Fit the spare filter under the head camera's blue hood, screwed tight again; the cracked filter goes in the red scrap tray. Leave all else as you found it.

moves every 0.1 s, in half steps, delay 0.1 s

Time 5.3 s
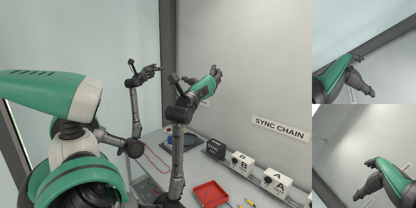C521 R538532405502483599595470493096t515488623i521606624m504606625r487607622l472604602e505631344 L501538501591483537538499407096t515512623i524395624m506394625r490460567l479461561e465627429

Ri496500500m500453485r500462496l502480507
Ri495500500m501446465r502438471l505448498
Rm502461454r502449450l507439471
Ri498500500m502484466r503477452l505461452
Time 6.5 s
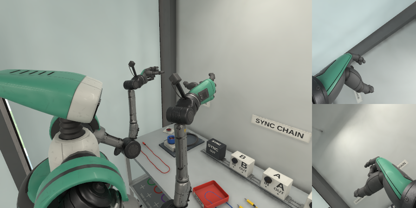C521 R538540407498497600596472501057t515497625i515595625m506543575r490540566l478539560e509630336 L502545500595493530530508405078t515501624i524409625m506406625r490460566l478461560e459632436

R503594525458488508500t500503501i500496501m500500499e515498451 L514572492515528544500t500499500m501500500e395532586
R502596527461490507500t500513501i500487501m500500497r500500498l501500498e502506469 L515576495516528547500t500492501i499506500m500503500r500500498l501500499e407522565
R501598529465492507500t500501500i500498500m500500499r500499500l501500500e497508475 L515576495516528547500t500498500i500501500m500502500r500500499l501500500e430512542
R502598527468492506500t500507500i500492500m500500499r500500499l500500499 L517574491516530547500t500494500i500502500m500503500
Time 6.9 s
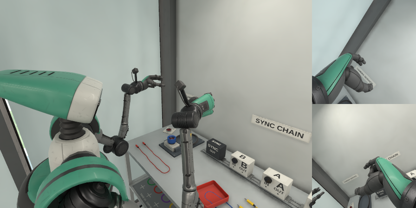C521 R538562412490526596597480516044t515506626i515586626m506543573r490540565l479539559e513630323 L506562498597523512505526404067t515494625i523413625m506410625r490460565l479461559e439639452

R503600525471492506500t500495499i500507499m500500502r500500501l500500501 L520576491516530547500t500502500i500498500m500501500r500500501
R501600526474492505500 L520576493516528547500t500502500
R501600529474494505500m500500501 L520576493517528545500
R501598529476494504500 L520576491517528545500
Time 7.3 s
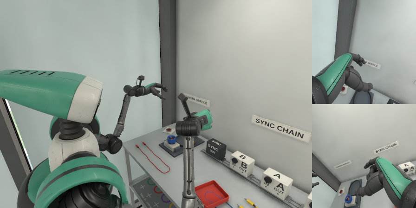C521 R538584418483545588596488525050t515502625i515591625m506543574r490540566l479539560e511633319 L509580496584555497475534409068t515494625i524412625m506412625r490460566l479461560e428639458

R502600527479494504500 L520576491517528545500
R501600526482496503500 L522576490516528547500
R501602526484496504500 L522576490516526547500
R501598526485496502500 L522576490515526544500
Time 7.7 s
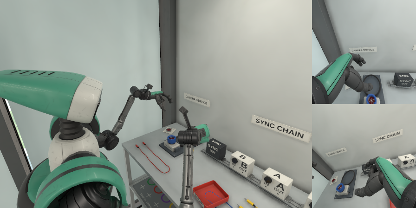C521 R538607423478557579595495530052t515501625i515592625m506543574r490540566l479539560e507637317 L513598494558581491445531422068t515495625i523412625m506412625r490460566l479461560e423636463

R502592524487498502500 L524576491515528544500
R500576519490498501500 L523578488517528545500
R501554514492498502500e495504497 L523578488517528545500
R500530507 L522580487515526542500
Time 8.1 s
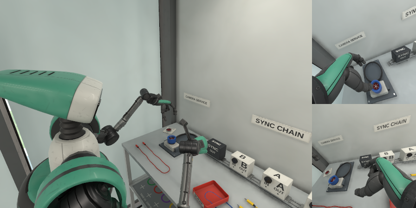C521 R537625428475563573595500533052t515501625i515592625m506543574r490540566l479539560e503641316 L517616491526596493422516439068t515495625i523412625m506412625r490460566l479461560e423631468

L521582489512522538500
L514572492511516528500
R500498500 L508552495506508513500
L501532498502502504500
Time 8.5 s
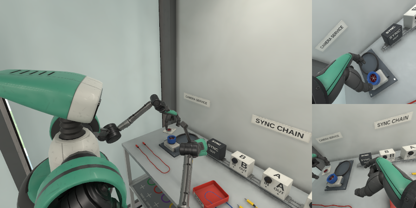C521 R538628429475564572594500533052t515501625i515592625m506543574r490540566l479539560e503641316 L520632490500600500412500452068t515495625i523412625m506412625r490460566l479461560e426628469

L498514499
hold
L500498500
hold
hold
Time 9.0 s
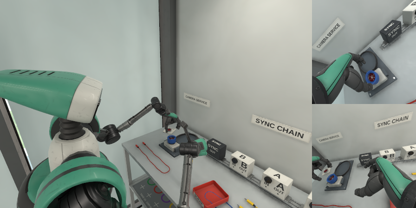C521 R538628429475564572594500533052t515501625i515592625m506543574r490540566l479539560e503641316 L520635490500600500412500452068t515495625i523412625m506412625r490460566l479461560e425630468

hold
L498498499
hold
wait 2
L499520509500538500500
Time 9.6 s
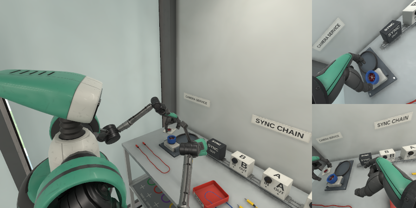C521 R538628429475564572594500533052t515501625i515592625m506543574r490540566l479539560e503641316 L520635490500600500412500452068t515495625i523412625m506412625r490460566l479461560e425630468

L497540517500576500500t500492500i500504500m500505500r500500499l500500499
L496548523498590499500t500499500i500502500m500502500r500499500l500501500
L497546521498592499500t500495500i500503500m500503500l500501500
L499542513499592497500t500501500i500501500m500499500r500500501l500500501
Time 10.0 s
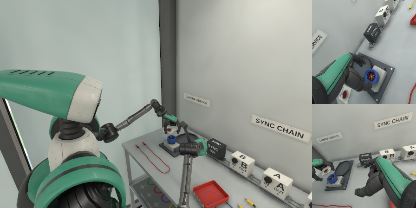C521 R537628429475564572594500533052t515501625i515592625m506543574r490540566l479539560e503641316 L519643493499600500400499503062t515491625i523414625m506415625r490460566l479461559e422628470

L500540504499590497500l500499500
L501538498500590500500m500499500
L501534498500590500500
L500528500501586498500r500500499
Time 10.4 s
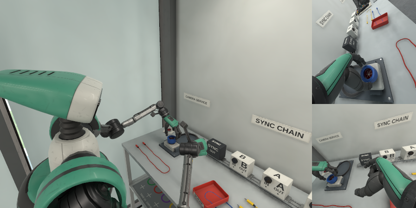C521 R538628429475564572594500533052t515501625i515592625m506543574r490540566l479539560e503641316 L519652494500600500424500565062t515492625i523415625m506414625r490460567l479461560e431622471

L500524500501582498500
L500514500500556500500
L498504499500524500500
hold
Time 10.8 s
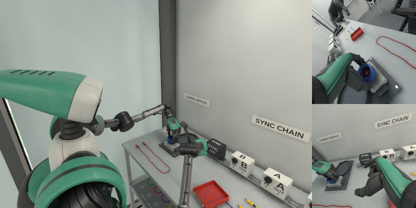C521 R538628429475564572594500533052t515501625i515592625m506543574r490540566l479539560e503641316 L519656494500600500464501593062t515492625i523415625m506414625r490460566l479461560e448610469

hold
hold
hold
hold
